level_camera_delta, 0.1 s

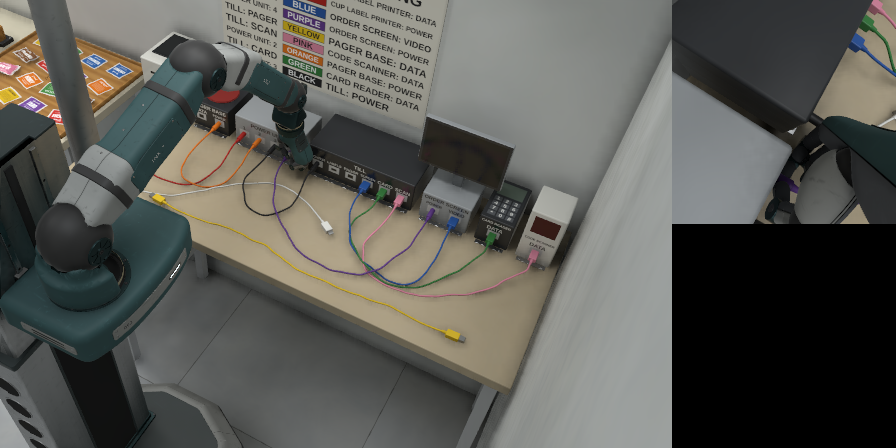R -50 1163 1266, -44 79 42, 66 61 -44, 0, tips 17 35 105, 19 55 108, 7 46 63. Base. Camera 2039, 5 74 67, 100 -6 0

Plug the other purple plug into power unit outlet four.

R500500500500500500500t500501500i500499500m500499500 B500500500
